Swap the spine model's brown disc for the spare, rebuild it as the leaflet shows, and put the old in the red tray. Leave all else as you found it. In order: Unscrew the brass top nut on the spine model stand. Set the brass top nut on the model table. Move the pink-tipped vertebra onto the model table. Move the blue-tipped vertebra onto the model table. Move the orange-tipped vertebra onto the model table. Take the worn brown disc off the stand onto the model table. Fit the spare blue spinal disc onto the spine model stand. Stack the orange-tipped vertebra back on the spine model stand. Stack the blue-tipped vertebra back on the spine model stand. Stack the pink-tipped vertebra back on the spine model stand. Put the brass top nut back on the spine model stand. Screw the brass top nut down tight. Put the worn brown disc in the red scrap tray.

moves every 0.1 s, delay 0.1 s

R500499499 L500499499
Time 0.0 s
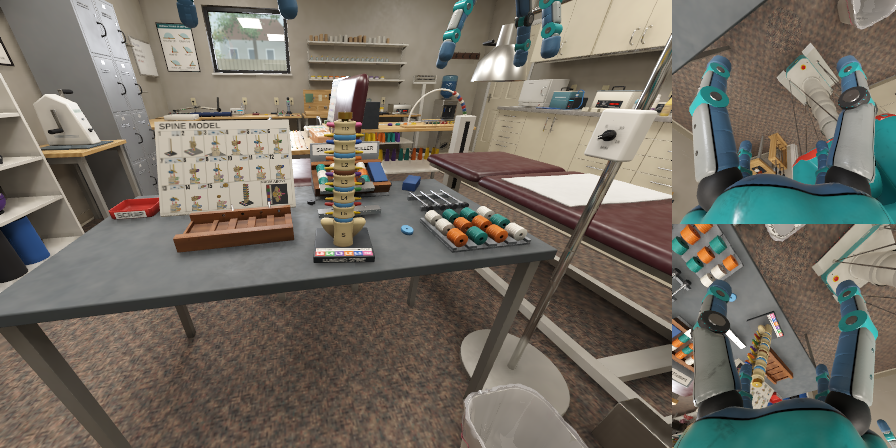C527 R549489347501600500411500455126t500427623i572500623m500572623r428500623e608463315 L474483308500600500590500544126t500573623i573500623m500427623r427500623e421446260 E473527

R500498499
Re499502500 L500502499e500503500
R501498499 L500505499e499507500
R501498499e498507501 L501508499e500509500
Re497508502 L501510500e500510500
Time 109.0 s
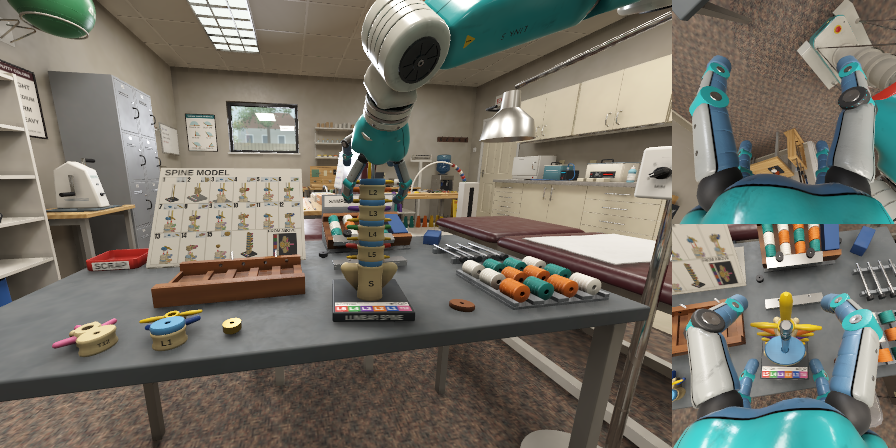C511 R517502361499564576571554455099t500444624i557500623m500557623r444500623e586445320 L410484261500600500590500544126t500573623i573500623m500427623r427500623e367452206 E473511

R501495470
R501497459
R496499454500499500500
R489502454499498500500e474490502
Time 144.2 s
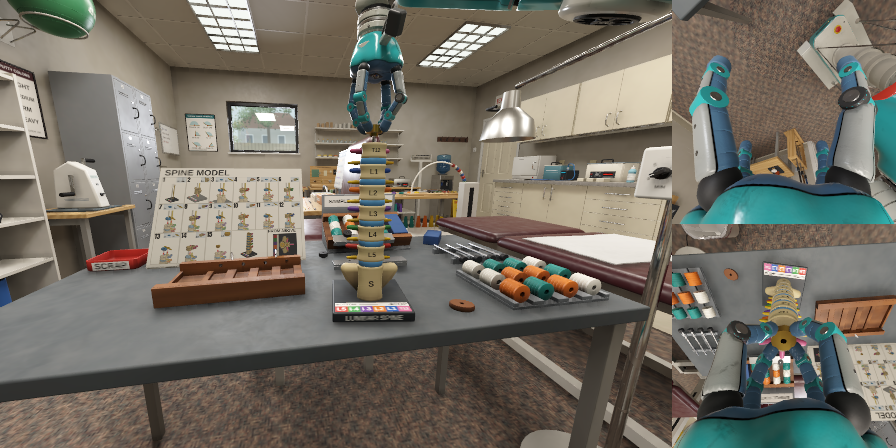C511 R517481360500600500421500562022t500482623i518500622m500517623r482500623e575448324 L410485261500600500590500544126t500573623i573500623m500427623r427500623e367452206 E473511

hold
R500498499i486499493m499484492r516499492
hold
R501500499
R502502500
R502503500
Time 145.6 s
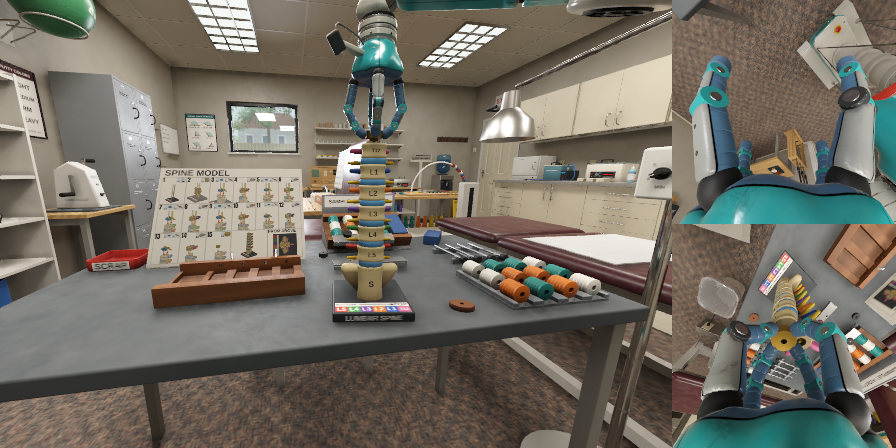C511 R517483360500600500527500596021t500482622i518500622m500517623r483500623e576446323 L410485261500600500590500544126t500573623i573500623m500427623r427500623e367452206 E473511

R501499500500557500500e500493497
R501499499501557500500
R501500499500556500500
R501499500500556500500i479499488m499478488r521499488
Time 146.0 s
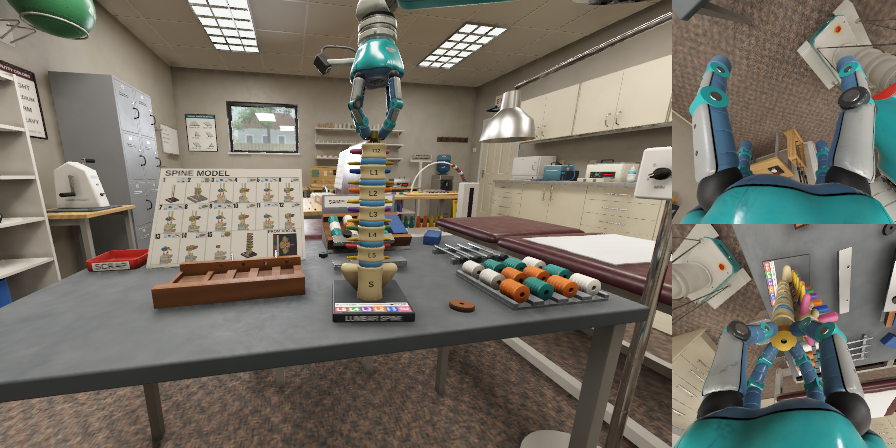C511 R517483360500600499590500544021t500482622i518500622m500517623r483500623e576443322 L410485261500600500590500544126t500573623i573500623m500427623r427500623e367452206 E473511

R501499500500556500500
R501499500500557500500e500493496
R501499500500557500500i479499489m499479488r522499488
R501499500501557500500i480499489m499479488r522499488
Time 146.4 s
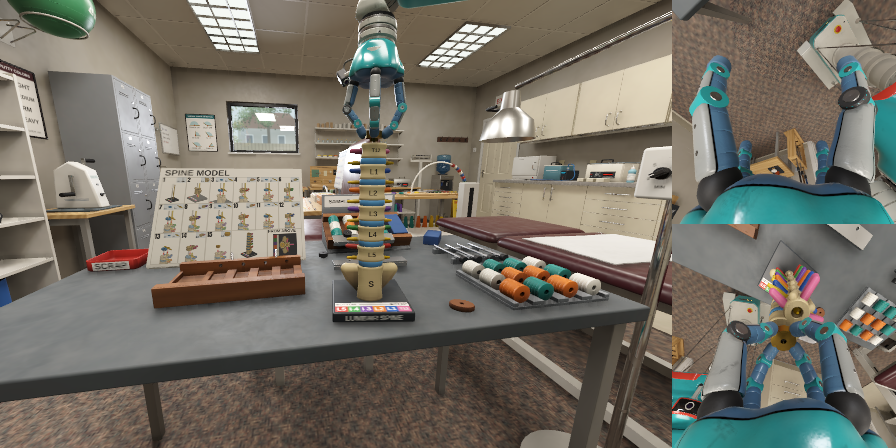C511 R517483360500600499588500453021t500482622i518500622m500517623r483500623e576441321 L410484261500600500590500544126t500573623i573500623m500427623r427500623e367452206 E473511

R501499500501556500500i480499489m499478488r522499488
R501499500500556500500i480499489m499478488r522499488e500493496
R501499500500557500500i480499489m499479488r522499488
R502499500500557500500i480499489m499478488r522499488
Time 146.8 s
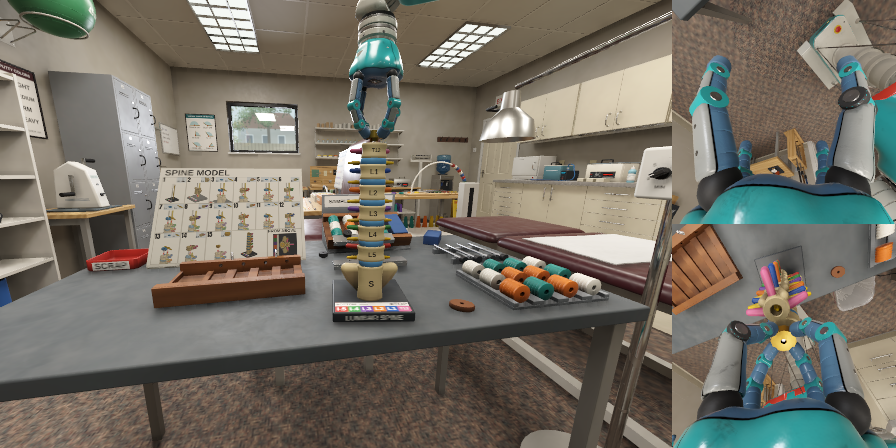C511 R517483360500600500523500403021t500482622i517500622m500517623r483500623e575438319 L410484261500600500590500544126t500573623i573500623m500427623r427500623e367452206 E473511

R502499500500557500500i480499489m499478488r522499488
R502499500500557500500i480499489m499478488r522499488
R502499500500557500500i480499489m499478488r522499488e498491495
R502499500500556500500i480499489m499478488r522499488
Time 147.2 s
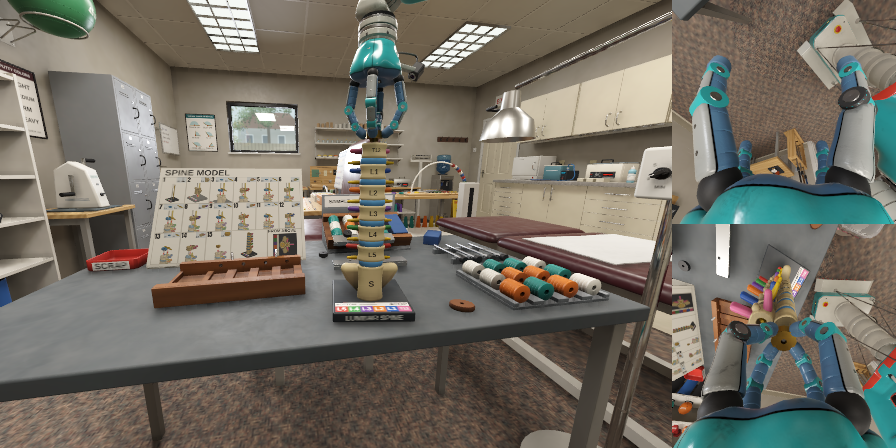C511 R517483360499600500443499418021t500482622i517500622m500517623r483500623e575435318 L410485261500600500590500544126t500573623i573500623m500427623r427500623e367452206 E473511

R502499500500557499500i480499489m499478488r522499488
R502499500500556499500i480499488m499478487r522499487
R502499500500556500500i480499488m499478487r522499487
R502499500500556500500i480499488m499478487r522499487
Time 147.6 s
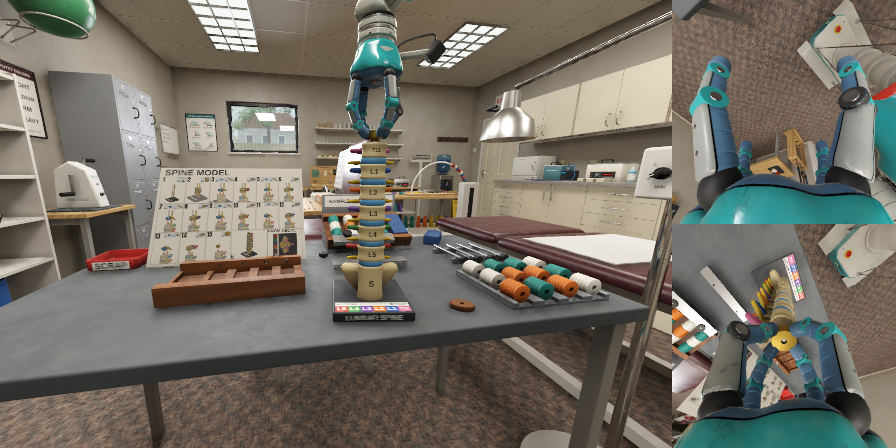C511 R517483360499600500401499488021t500482622i518500622m500517623r483500623e574432316 L410484261500600500590500544126t500573623i573500623m500427623r427500623e367452206 E473511

R502499500500552500500i480499489m499478488r522499488e496491495
R502499500500533500500i479499489m499478488r521499488
Ri479499488m499478487r521499488
R502499500500502500500i479499488m499478487r521499488
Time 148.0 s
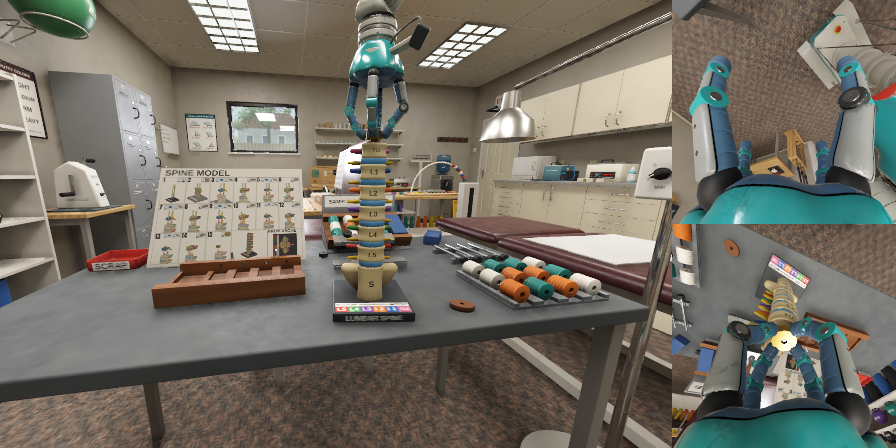C511 R517483360499600500404499528021t500482622i518500622m500517623r483500623e573430315 L410485261500600500590500544126t500573623i573500623m500427623r427500623e367452206 E473511

Ri479499488m499478487r521499488
Ri479499488m499478487r521499488
R502499500500498500500t500511495i484499492m499483491r516499492
R502499500500493500500t500504499i494500498m500494498r506500498
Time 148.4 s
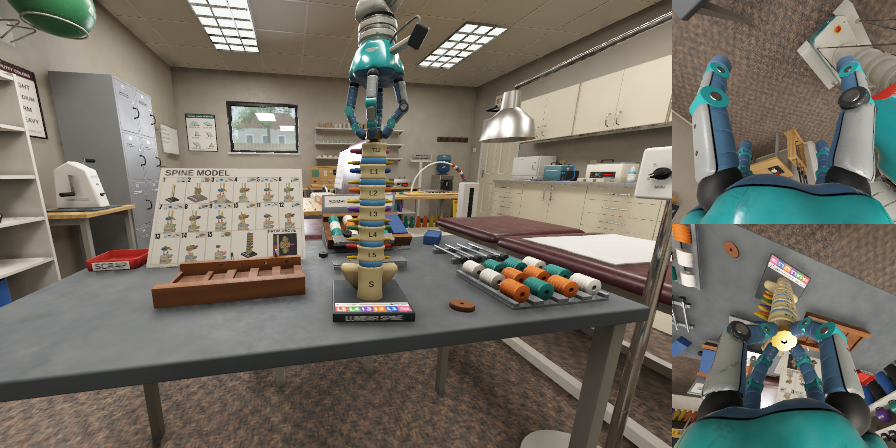C511 R517483360499600500404499528021t500482622i518500622m500517623r483500623e573430315 L410485261500600500590500544126t500573623i573500623m500427623r427500623e367452206 E473511

R502499500500485499500t500499500i501500500m500501500r499500500
R502499500500467499500t500498500i502500500m500502500r498500500
R502500499500450500500t500497500i503500500m500502500r497500500
R501499499500442500500t500496500m500502500r497500500
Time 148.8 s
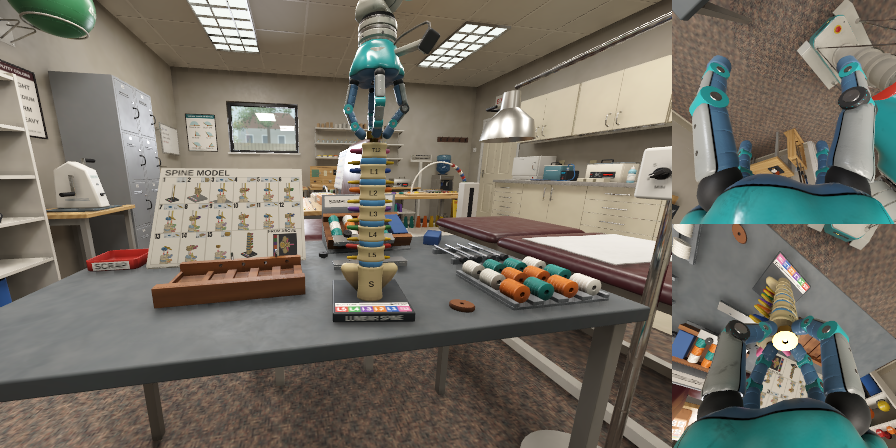C511 R517483360500600499402499483028t500480623i521500623m500521624r481500623e574432316 L410485261500600500590500544126t500573623i573500623m500427623r427500623e367452206 E473511

R500499499500440500500t500498500m500501499
R500498499500441500500
R500498499500440500500e502505503
R500499499500441500500i501500500m500502500r498500500
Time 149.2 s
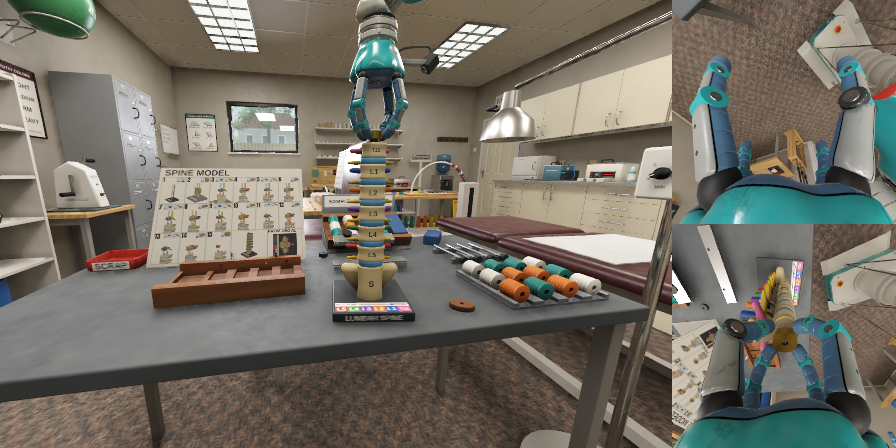C511 R517483360500600499452499412031t500478623i522500623m500522623r479500623e575436318 L410485261500600500590500544126t500573623i573500623m500427623r427500623e367452206 E473511

R500499499501441500500t500499500
R501499499500440500500r498500500
R501498499500440500500i501500500
R500498499500441500500t500499500i501500500e501505502
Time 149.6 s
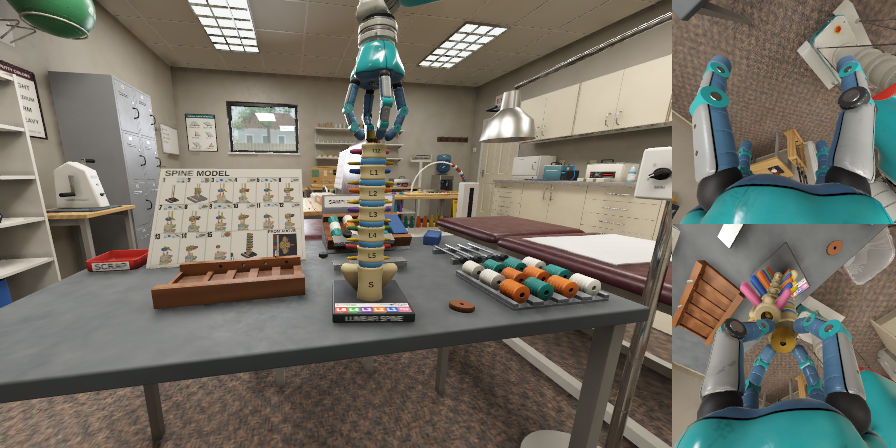C511 R517483360500600500548500412033t500477623i523500623m500524623r477500623e576439320 L410485261500600500590500544126t500573623i573500623m500427623r427500623e367452206 E473511

R500499499500441500500r499500500
R500498499500441500500i501500500
R501499499500440500500
R501499499500440500500
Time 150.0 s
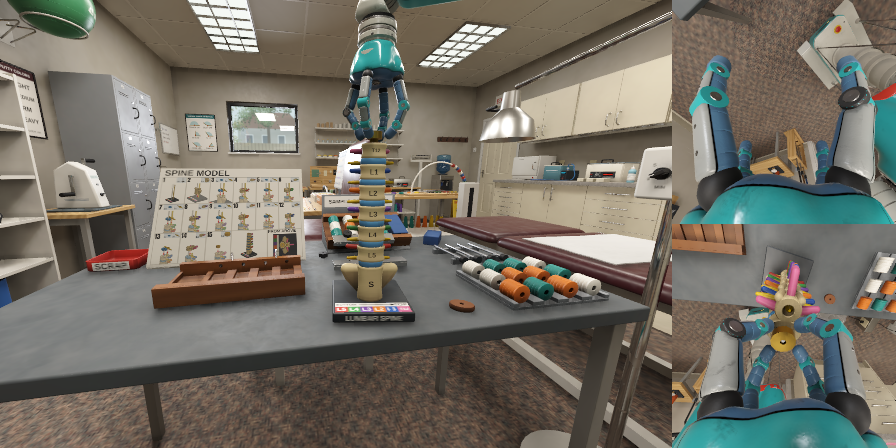C511 R517483360500600500596500471034t500476623i524500623m500524623r476500623e576442321 L410485261500600500590500544126t500573623i573500623m500427623r427500623e367452206 E473511

R500499499500440500500e501504501
R500498499500441500500
R500498499500440500500
R501499499500440500500
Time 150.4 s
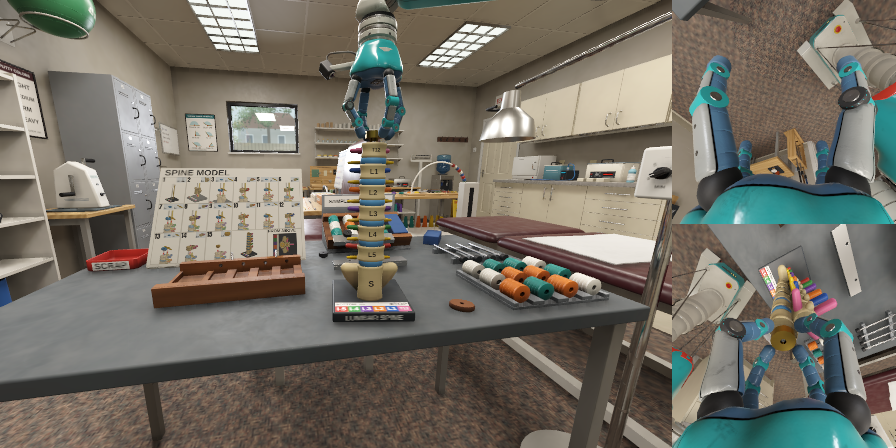C511 R517483360500600500576500565034t500476623i524500623m500524623r476500623e576444322 L410484261500600500590500544126t500573623i573500623m500427623r427500623e367452206 E473511

R501499500500441500500
R500498499500440500500e500504502
R500498499500440500500
R500499499500441500500
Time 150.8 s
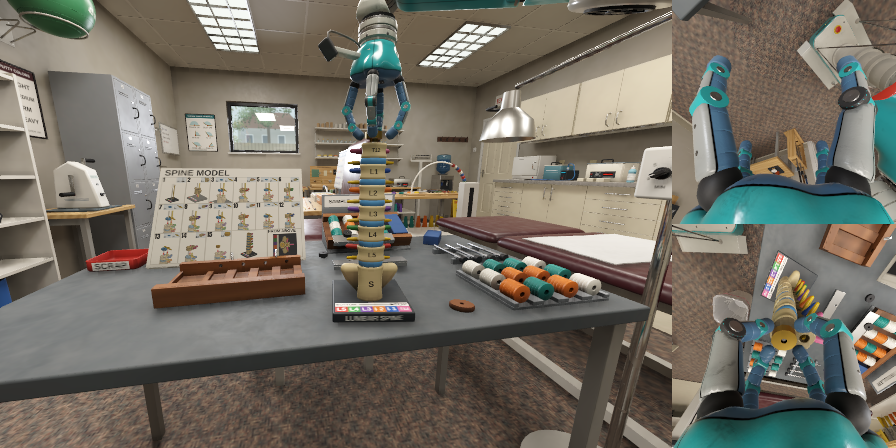C511 R517483360500600500497500600034t500476623i524500623m500524623r476500623e576446323 L410485261500600500590500544126t500573623i573500623m500427623r427500623e367452206 E473511

R500499499500441500500
R500499499500440500500
R500499499500444500500e500503501
R501498499500465500500
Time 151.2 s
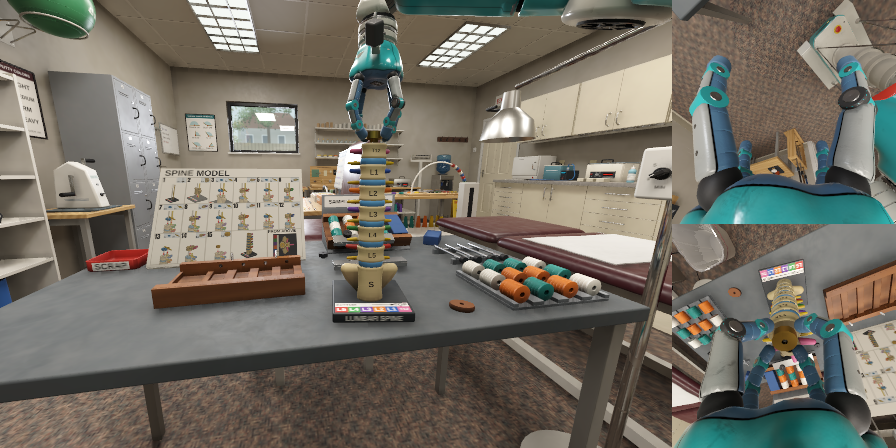C511 R517483360500600500429500570034t500476623i524500623m500524623r476500623e576449324 L410485261500600500590500544126t500573623i573500623m500427623r427500623e367452206 E473511

R501498499
hold
hold
R500498499500506500500t500503500i496500500m500496500r504500500
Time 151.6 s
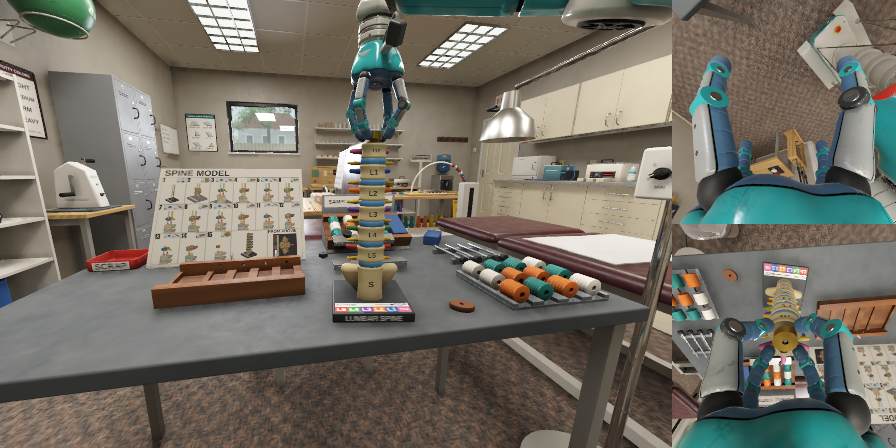C511 R517483360500600500422500563034t500476623i524500623m500524623r476500623e576449324 L410485261500600500590500544126t500573623i573500623m500427623r427500623e367452206 E473511

R500498499500514500500t500504500i495500500m500495500r505500500
R500498499500531500500m500495500r505500500
R500499499500547500500t500504500i495500500m500495500r505500500
R501499500500555500500t500504501i499500500m500499500r505500500
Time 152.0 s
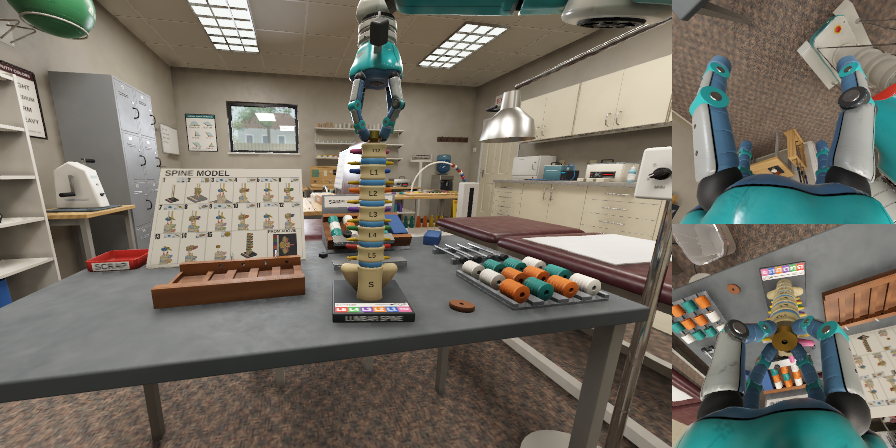C511 R517483360500600499466500594025t500481623i520500623m500519624r481500623e576448324 L410485261500600500590500544126t500573623i573500623m500427623r427500623e367452206 E473511

R501499500500556500500t500499501r505500500e501494497
R501498499500556500500t500503498i493500497m500493497r506500497
R500498499500556500500t500509495i484500493m500485493r513500493
R500499499500556500500t500512494i481500491m500483492r515500492
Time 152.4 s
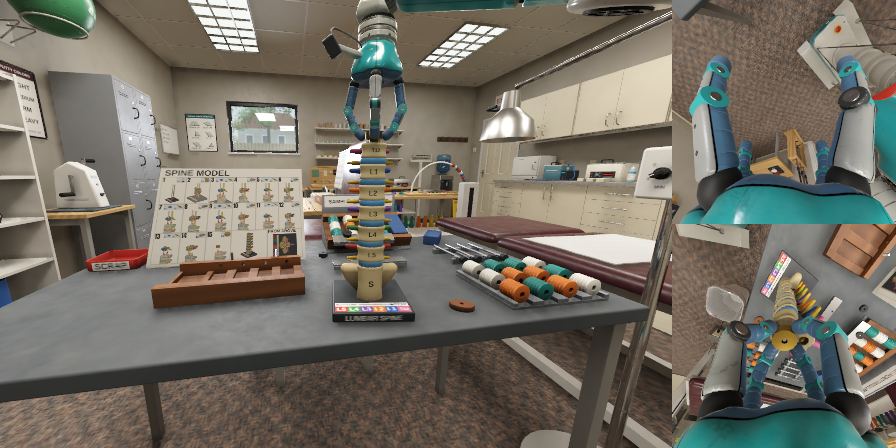C511 R517483360500600499537501593023t500481623i520500623m500518623r483500623e576446323 L410485261500600500590500544126t500573623i573500623m500427623r427500623e367452206 E473511

R500498499501556500500r515500492
R500498499501556500500e501492496
R500498500500557501500
R500498500500557501500t500513493i481500490m500483491r517500491
